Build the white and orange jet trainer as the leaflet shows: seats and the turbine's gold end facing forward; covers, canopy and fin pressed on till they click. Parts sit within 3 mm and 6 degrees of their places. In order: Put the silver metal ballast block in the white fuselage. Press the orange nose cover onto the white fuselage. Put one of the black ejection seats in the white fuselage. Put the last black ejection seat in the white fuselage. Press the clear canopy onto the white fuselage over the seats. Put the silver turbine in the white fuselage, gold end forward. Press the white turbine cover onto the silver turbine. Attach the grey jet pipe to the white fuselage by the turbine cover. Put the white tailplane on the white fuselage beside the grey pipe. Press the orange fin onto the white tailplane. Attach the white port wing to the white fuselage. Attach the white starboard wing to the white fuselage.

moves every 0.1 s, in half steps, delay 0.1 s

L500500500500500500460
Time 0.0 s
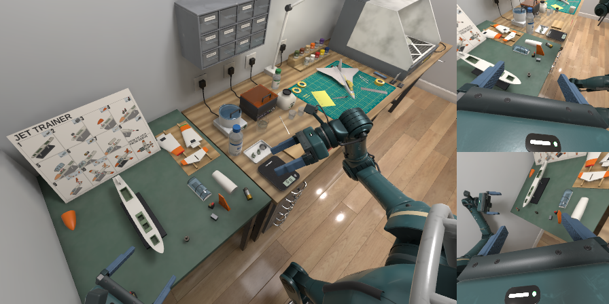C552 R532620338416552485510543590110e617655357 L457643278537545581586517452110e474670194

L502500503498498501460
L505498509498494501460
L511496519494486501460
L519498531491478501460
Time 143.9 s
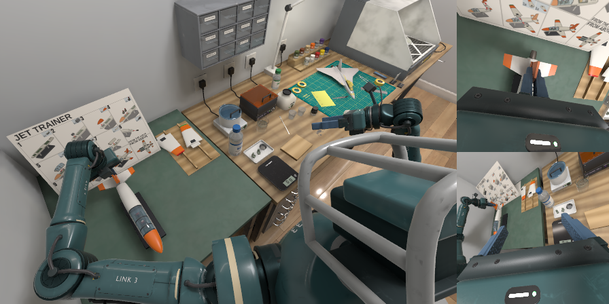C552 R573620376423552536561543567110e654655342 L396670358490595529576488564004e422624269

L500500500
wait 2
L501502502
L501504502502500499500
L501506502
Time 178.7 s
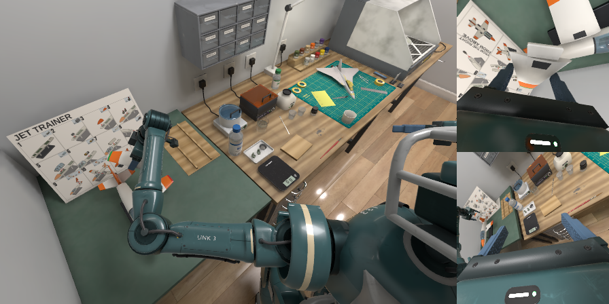C552 R637620372436552556577543548110e706655317 L420655364446584503492499400075e458626288

L447498401498464504500e502522461
L447504401499464503500e503516458
L447510401498464501500e504510460
L450520406498464501500e504508465
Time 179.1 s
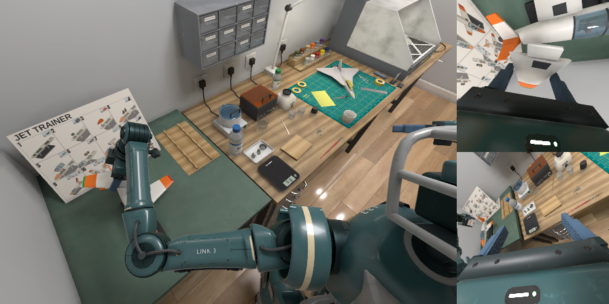C552 R637620372436552556577543548110e706655317 L408654340446583486522498402075e458630279

L455530415498466504500e506502464
L465540430498472504500e505494469
L473546448498480501500
L485552472500490500500
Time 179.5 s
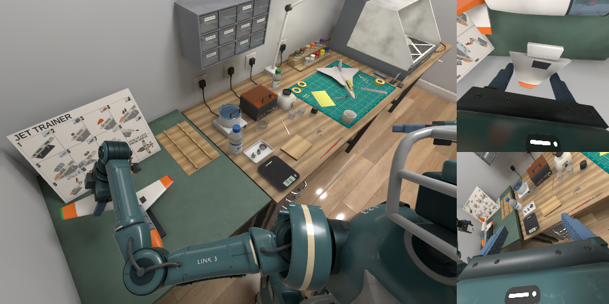C552 R637620372436552556577543548110e706655317 L398660322450582472545497411075e459630271

L494554487500494500500
L500554496
L500550500e502510496
L500546500
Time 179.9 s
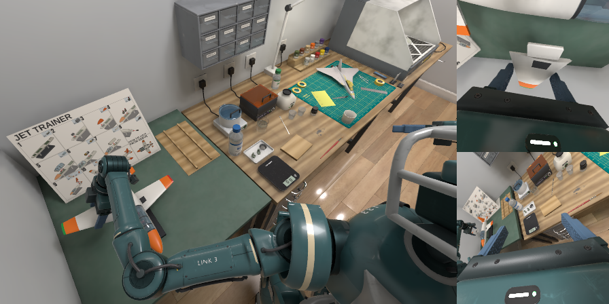C552 R637620372436552556577543548110e706655317 L396672318452582469550497414075e460630269

L500540500
L500530500
L501518502
L501508502
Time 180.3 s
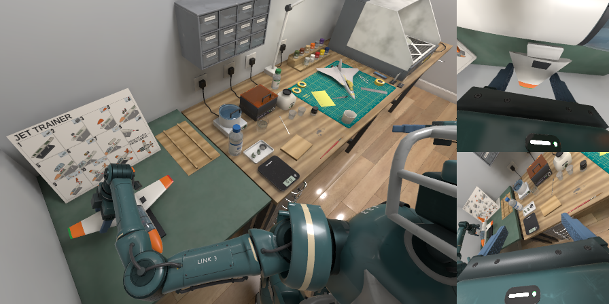C552 R637620372436552556577543548110e706655317 L396680318452582469550497414075e460631269

hold
hold
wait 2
L500508500501500502500
L503516501503502501500
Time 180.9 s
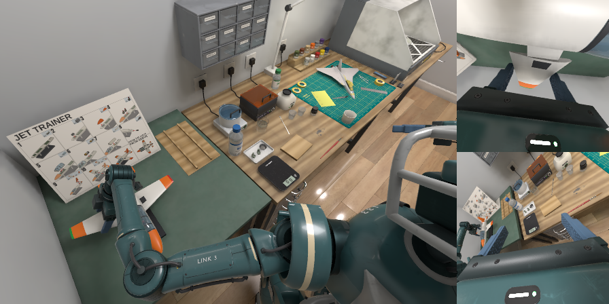C552 R637620372436552556577543548110e706655317 L396681318452582469550497413075e460631269

L507514503503502501500
L509506506
L509502506
L506500506
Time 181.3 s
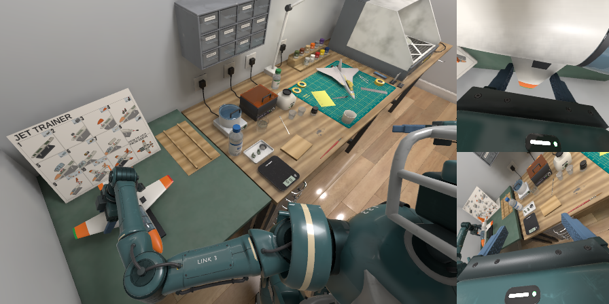C552 R637620372436552556577543548110e706655317 L397684319451582471549499413075e460632269

L505500504
hold
L502498503
L500496504
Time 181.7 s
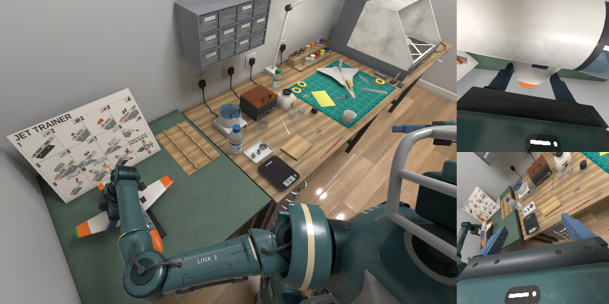C552 R637620372436552556577543548110e706655317 L398684320451582471549499413075e460631269

L499496503
L497496502
L498496504
hold
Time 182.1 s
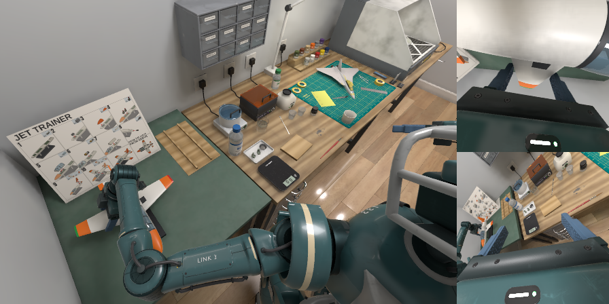C552 R637620372436552556577543548110e706655317 L398683320451582471549499413075e460631270

L503502501503498498500
L504506500506496494500
L507508500506496491500
L508506502505496492500
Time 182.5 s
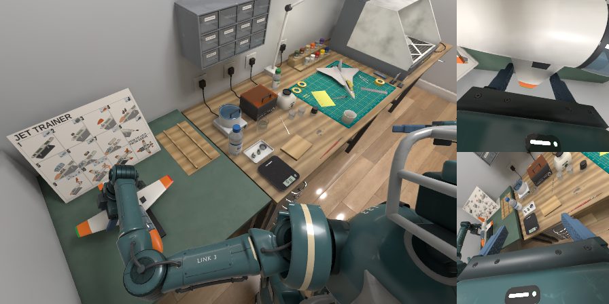C552 R637620372436552556577543548110e706655317 L398684320454584472551499414075e460631270

L510504505504498495500
L510502505
L510502505
L511502507501500497500e499508505
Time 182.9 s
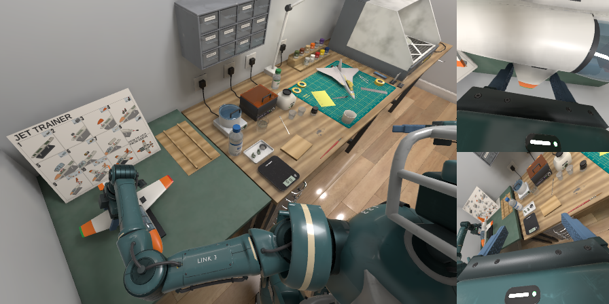C552 R637620372436552556577543548110e706655317 L400684321457586474552500415075e460632270

L511502507
L509500506
L507500503
L504500502500500500500
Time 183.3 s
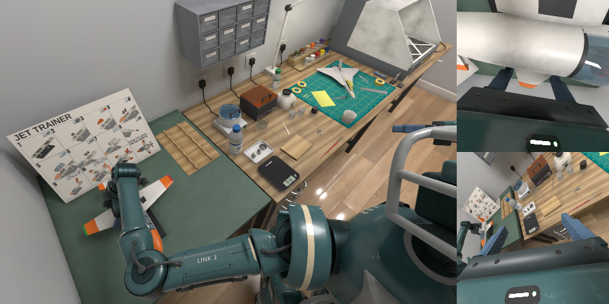C552 R637620372436553556577543548110e706655317 L402685323458587474552500415075e460633270

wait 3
L502500499
L500500500500500500517
hold
hold
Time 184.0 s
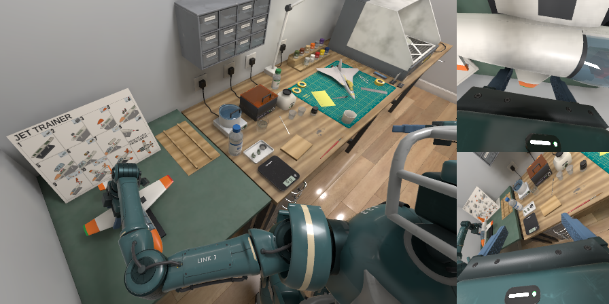C552 R637620372436552556577543548110e706655317 L402685323458587474552500415081e460632270

L499500498
hold
L502492499
L504480502
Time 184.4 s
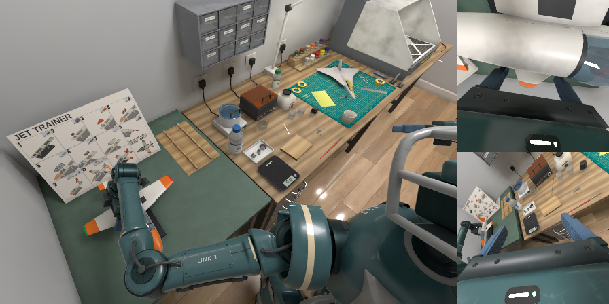C552 R637620372436552556577543548110e706655317 L402685323458587474552500415092e460632270

L508460502
L514440501
L523420495e502504492
L533410489e502492487
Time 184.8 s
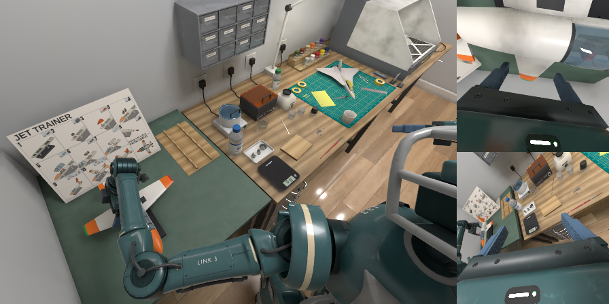C552 R637620372436553556577543548110e706655317 L404677323457587474552500415092e460632269

L546412484e503474477
L558422479e504462472
L561444477e507466465
Re502498496 L559468478e510466466
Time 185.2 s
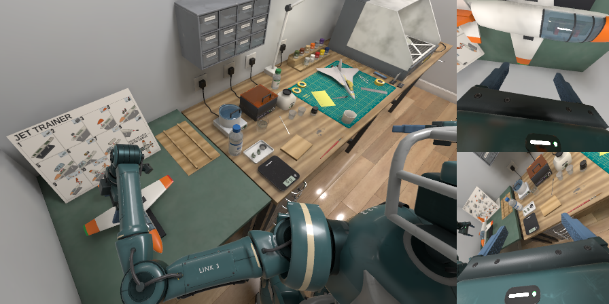C552 R637620372436553556577543548110e706655317 L414658320457587474552500415092e461628264

L546490484e509472473
L530500489e506486482
L515504493e504496491
Le501498497
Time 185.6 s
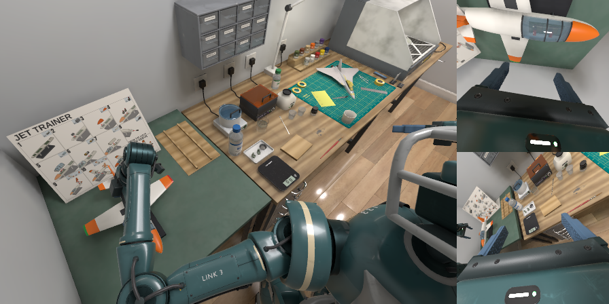C552 R637620372436553556577543548110e706654317 L423654316457586474552500415092e463622259

hold
hold
hold
hold
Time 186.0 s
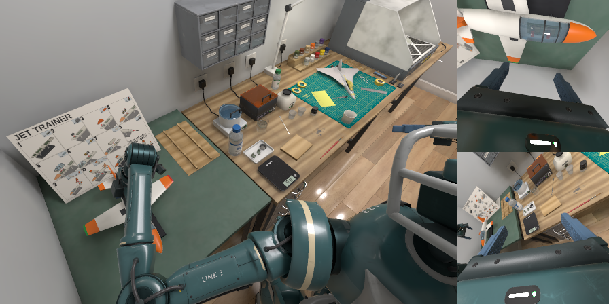C552 R637620372436553556577543548110e706654316 L424655316457587474552500415092e463622258

hold
hold
hold
hold
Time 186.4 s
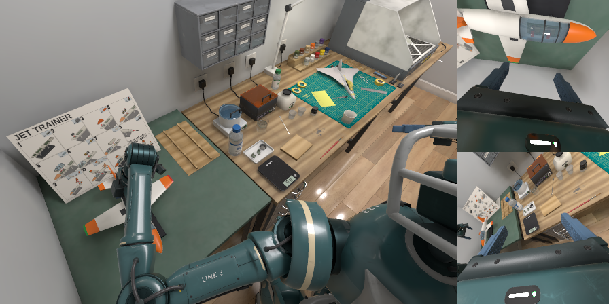C552 R637620372436553556577543548110e706654316 L424655316458587474552500415092e463622258

hold
hold
hold
hold
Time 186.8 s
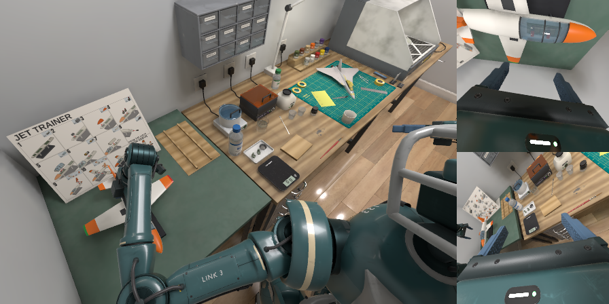C552 R637620372436553556577543548110e706654316 L424655316458587474552500415092e463622258

done
